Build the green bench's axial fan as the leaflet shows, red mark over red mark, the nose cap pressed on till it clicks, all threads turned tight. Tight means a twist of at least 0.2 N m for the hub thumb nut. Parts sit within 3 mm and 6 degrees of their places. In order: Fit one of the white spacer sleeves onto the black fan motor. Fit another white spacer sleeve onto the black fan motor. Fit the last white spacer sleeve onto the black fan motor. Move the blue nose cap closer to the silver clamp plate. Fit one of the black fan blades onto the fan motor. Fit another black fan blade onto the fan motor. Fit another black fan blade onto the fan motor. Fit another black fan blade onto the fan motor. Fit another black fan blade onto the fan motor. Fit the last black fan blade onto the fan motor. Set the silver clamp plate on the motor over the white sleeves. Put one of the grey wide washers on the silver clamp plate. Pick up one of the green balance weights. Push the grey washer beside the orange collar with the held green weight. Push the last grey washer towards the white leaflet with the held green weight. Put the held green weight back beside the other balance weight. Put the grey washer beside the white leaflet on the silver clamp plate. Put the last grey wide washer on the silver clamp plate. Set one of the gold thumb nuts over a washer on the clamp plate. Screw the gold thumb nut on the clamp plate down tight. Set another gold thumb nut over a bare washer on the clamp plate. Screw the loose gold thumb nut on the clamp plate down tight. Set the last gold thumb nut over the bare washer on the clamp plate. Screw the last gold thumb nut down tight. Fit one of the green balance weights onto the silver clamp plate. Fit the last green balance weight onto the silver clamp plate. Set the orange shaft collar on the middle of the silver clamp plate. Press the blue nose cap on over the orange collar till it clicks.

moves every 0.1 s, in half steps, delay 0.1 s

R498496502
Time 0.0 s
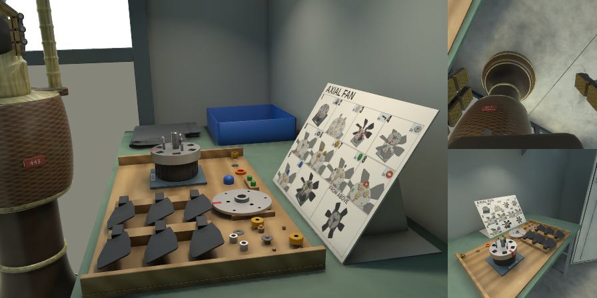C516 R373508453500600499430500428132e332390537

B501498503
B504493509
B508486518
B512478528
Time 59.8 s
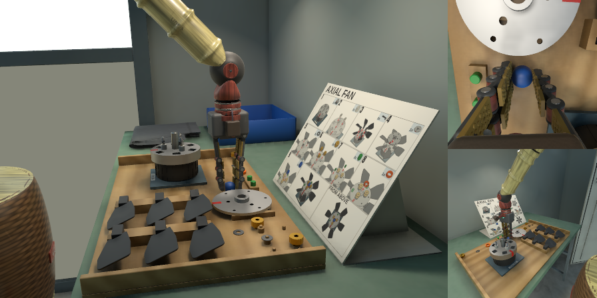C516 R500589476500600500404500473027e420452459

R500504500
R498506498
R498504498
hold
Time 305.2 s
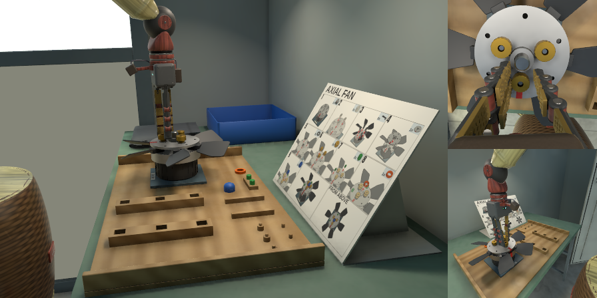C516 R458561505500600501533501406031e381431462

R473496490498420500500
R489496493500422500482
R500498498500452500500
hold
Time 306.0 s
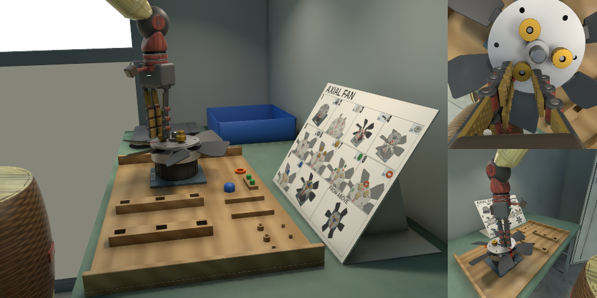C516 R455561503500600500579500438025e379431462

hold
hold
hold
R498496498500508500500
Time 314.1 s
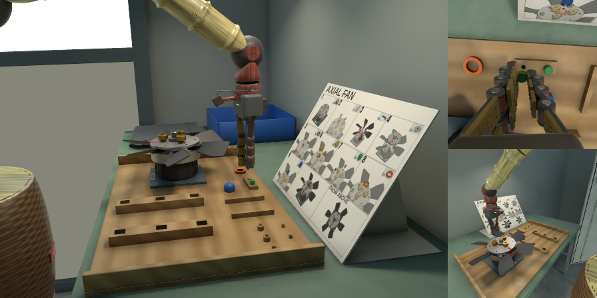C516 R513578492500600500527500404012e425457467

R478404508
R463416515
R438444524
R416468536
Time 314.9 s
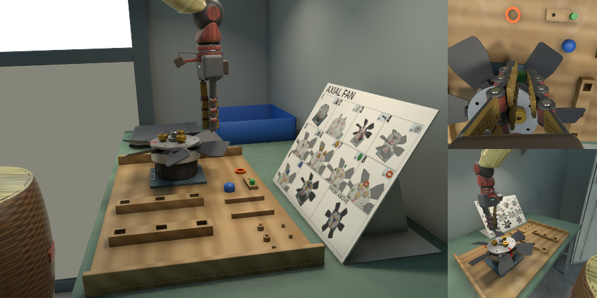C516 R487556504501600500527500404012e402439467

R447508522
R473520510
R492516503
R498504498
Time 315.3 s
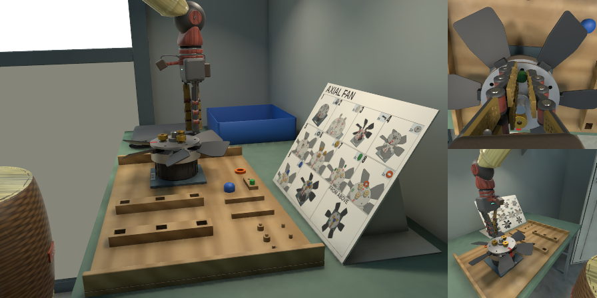C516 R477559508500600500527500404012e395437468

hold
hold
hold
hold
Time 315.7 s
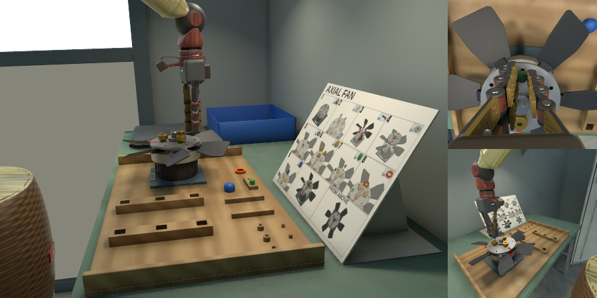C516 R477559508500600500527500404012e396437468

R500500498
R500504498
R498506498
R498508496
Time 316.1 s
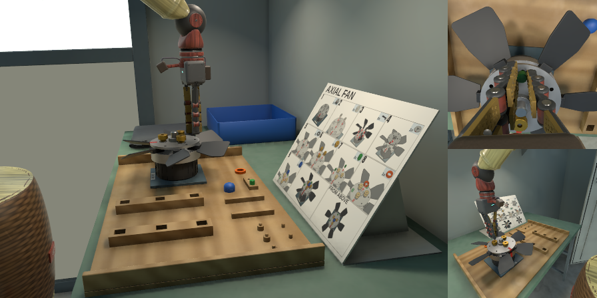C516 R477561509500600500527500404012e396437468

R498508496
R500508498
R500508498
R498510498
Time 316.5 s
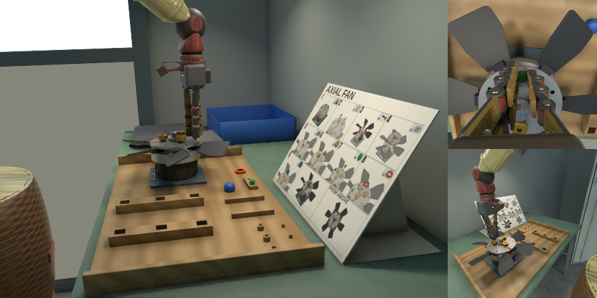C516 R477563508500600500527500404012e397438469

R498494498
hold
hold
hold
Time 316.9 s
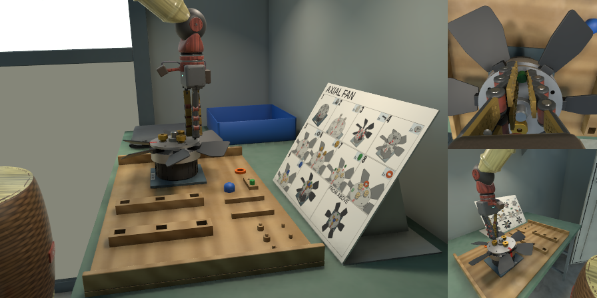C516 R477563508500600500527500404012e397438468

R500496498
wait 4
R500502498
R500506498
R500508498
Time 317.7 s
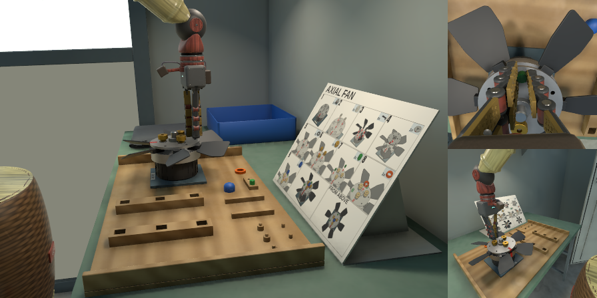C516 R477563508500600500527500404012e397438469

hold
hold
R500500498500500498508
hold
hold
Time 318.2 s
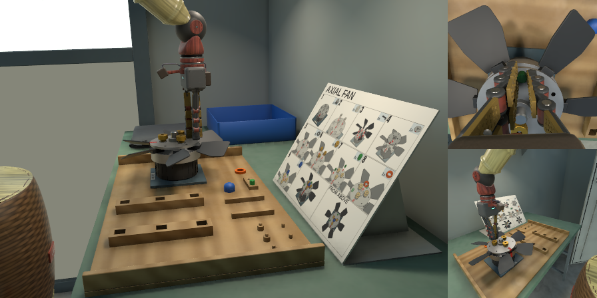C516 R477564508500600500527500404012e398439469

hold
hold
R498498496
hold
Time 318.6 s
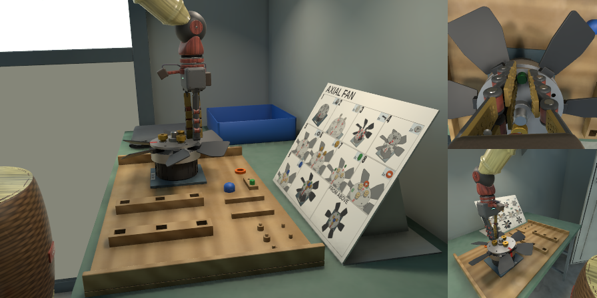C516 R478564508500600500527500404020e398439469

hold
hold
hold
hold
R496478498
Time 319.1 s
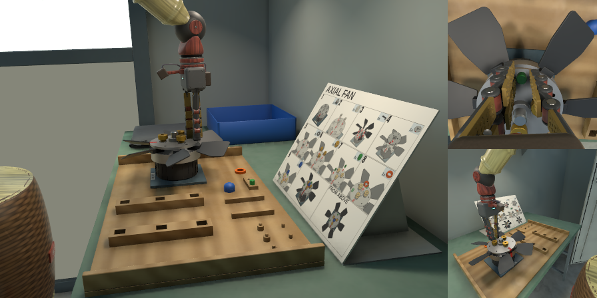C516 R478564508501600500527500404020e397438469

R500456496500500502508
R517440485
R538448469
R563478455
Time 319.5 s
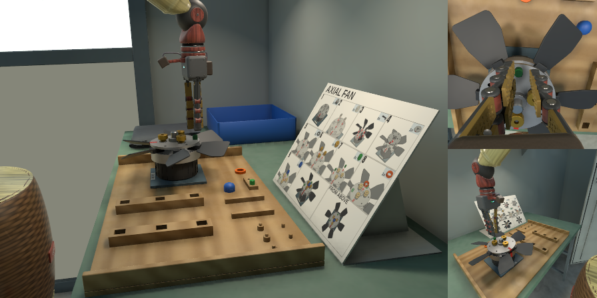C516 R480555506500600500527500404020e396436467

R580510442
R590526436
R588528436500500498500
R580538440
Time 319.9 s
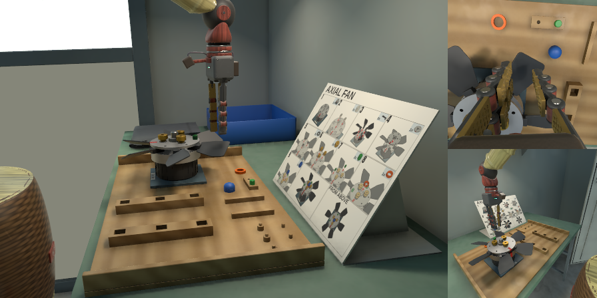C516 R500559493499600501527501404028e410443464

R570550445
R559568456
R548576467
R527566480
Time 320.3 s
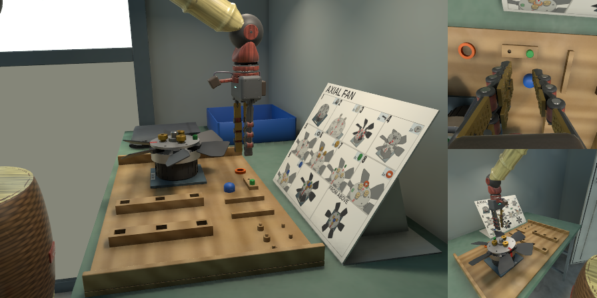C516 R514573483499600500527501404028e423454462

R507546489
R498522496
hold
hold
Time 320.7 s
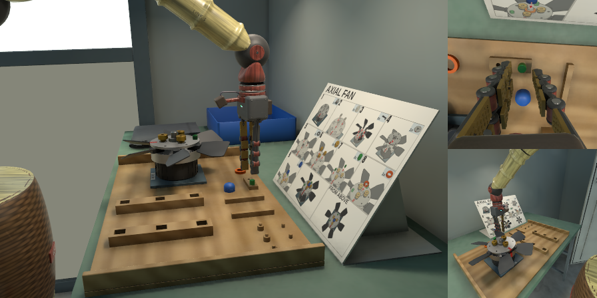C516 R515580482500600500527500404028e426457462

hold
hold
R500498500
hold
hold
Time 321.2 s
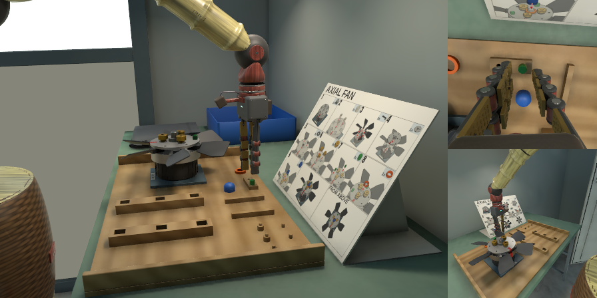C516 R515580482500600500527500404028e426457462

hold
R498514498500500500495
R498532498
R498540498
R500532498
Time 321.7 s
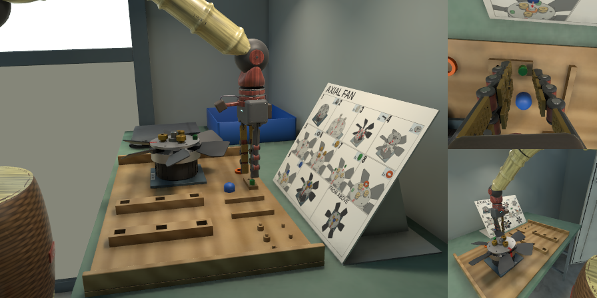C516 R515584482500600500527500404028e427459462

R498516498
R498502498
hold
R498496498500500500487
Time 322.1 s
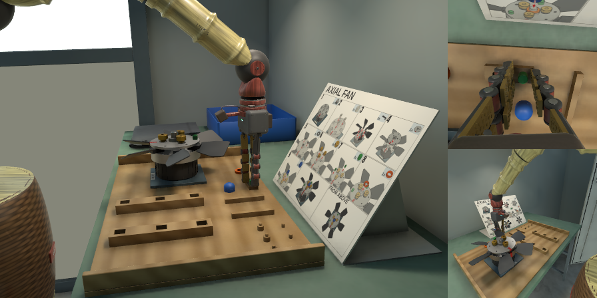C516 R515588482500600500527500404023e429461463

R498496498
hold
hold
hold
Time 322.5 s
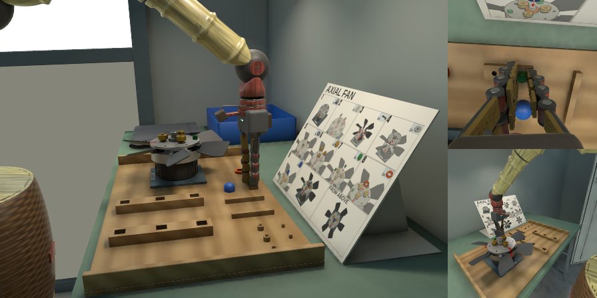C516 R515588482500600500527500404012e429461463

hold
R498488500502500500497
R498476500
R496454500
R490434503
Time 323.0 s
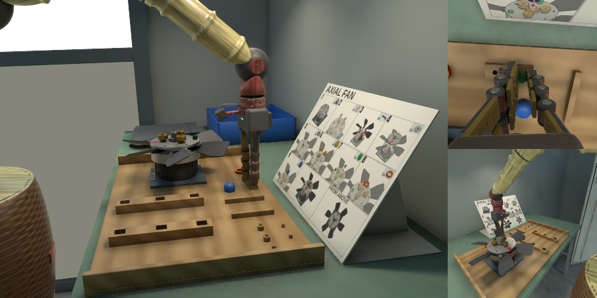C516 R515587482500600500527500404012e428460462

R479416510
R469404514
R457404521
R446414528
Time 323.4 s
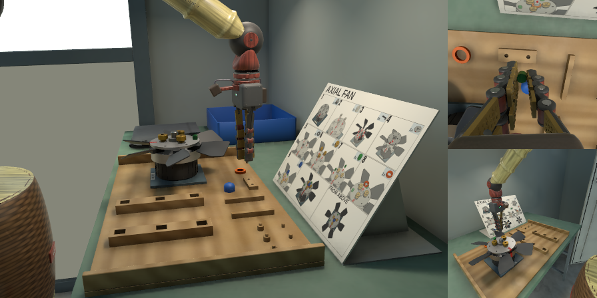C516 R511570484501600501527500404012e420451462

R431438539
R415460546
R407474549
R405476551
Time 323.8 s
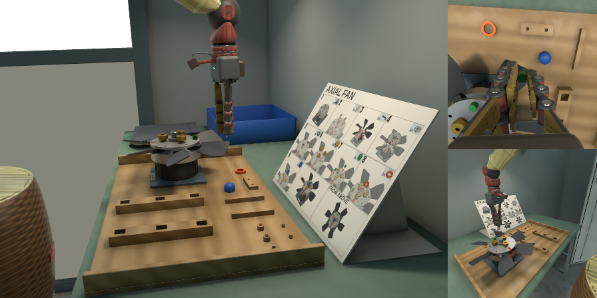C516 R497556493501600500527500404012e406441463

R405478551
R407482551
R407490551500500502500
R405498551
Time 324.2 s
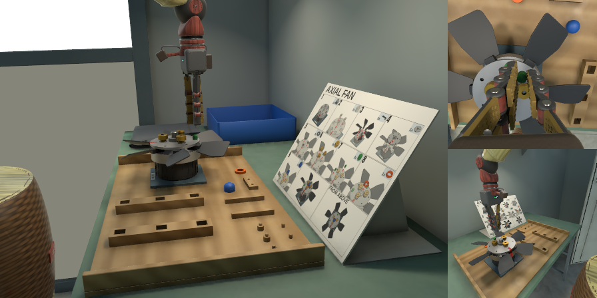C516 R477552504501600500527500404012e391434465

R409510546
R421522542
R448532526
R477532512
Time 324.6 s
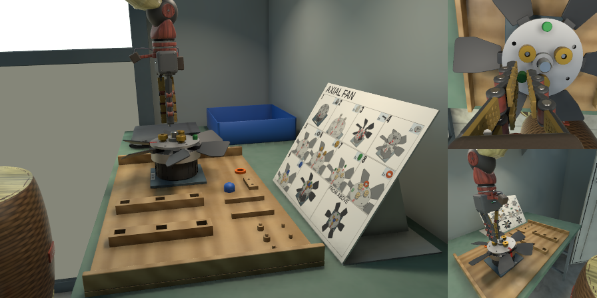C516 R458555515501600500527500404012e382431466

R494520500
R498506498
hold
hold
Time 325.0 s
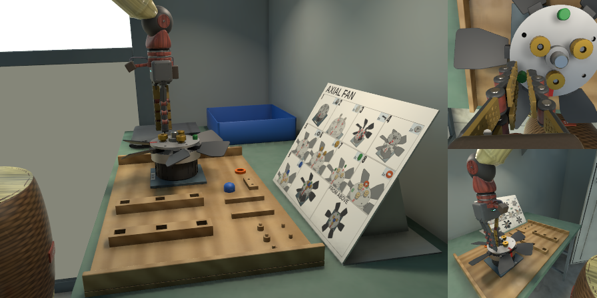C516 R455560517500600500527500404012e382432467

hold
hold
R498502496
R498506498
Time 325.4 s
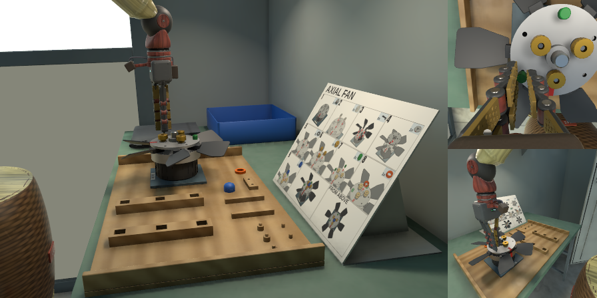C516 R455560517500600500527500404012e382432467

R498508498
R498508498
R498508498
R498508498
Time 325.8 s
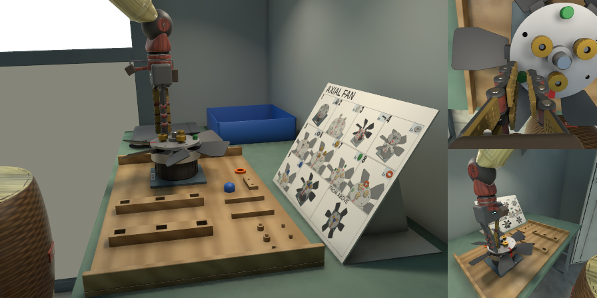C516 R455562517500600500527500404012e383433468

R500508498
hold
hold
R498496498
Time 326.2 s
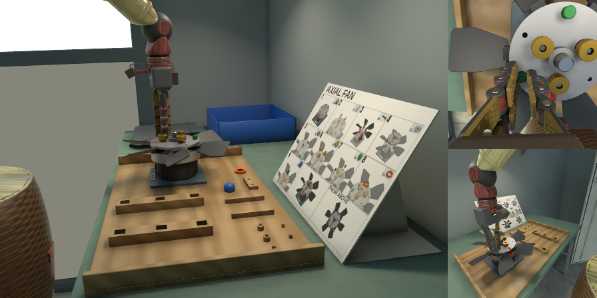C516 R455564517500600500527500404012e384433469

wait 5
R500496498500500500508
hold
hold
hold
hold
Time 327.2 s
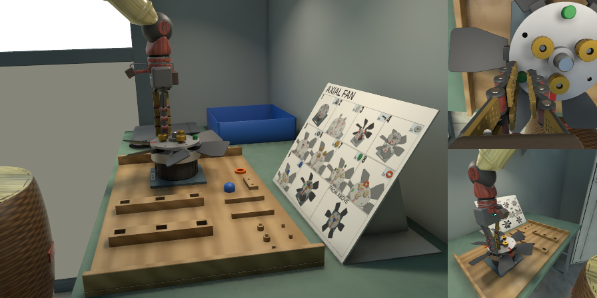C516 R455564517500600500527500404012e384433469

hold
hold
hold
hold
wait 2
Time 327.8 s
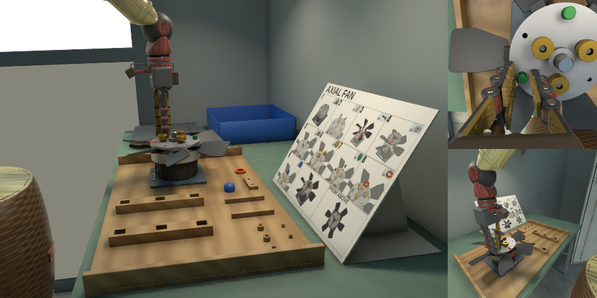C516 R455564517500600500527500404020e384433469

R498476498
R502454498500500500522
R522442496
R548448493
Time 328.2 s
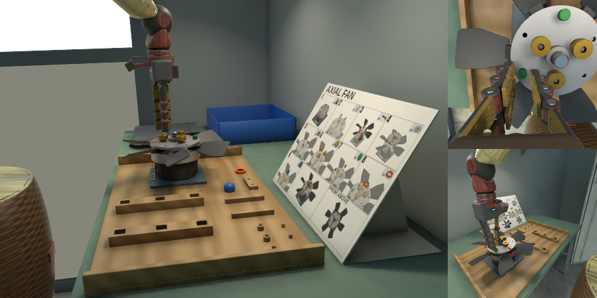C516 R456556517500600500527500404020e382432467

R580472492
R600500493
R610518492
R608522490
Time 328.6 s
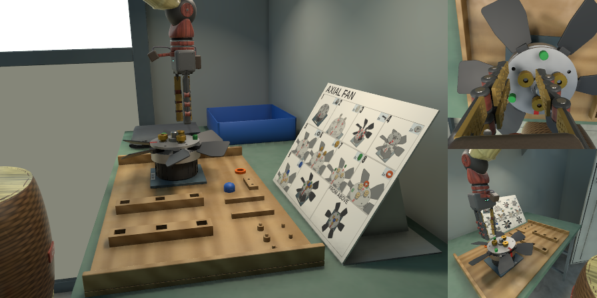C516 R474554516499600500527500404041e391435469

R601530489
R600538491
R598548491
R590558492
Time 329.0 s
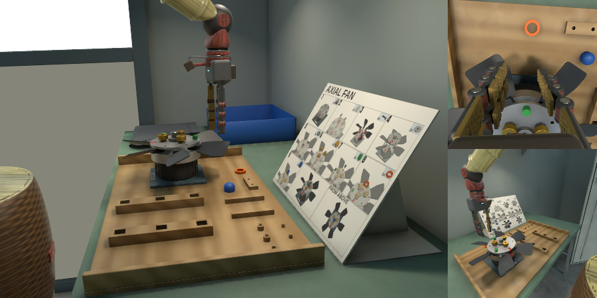C516 R499563514499600500527500404042e413448474

R562574494
R530584496
R506572498
R498550498
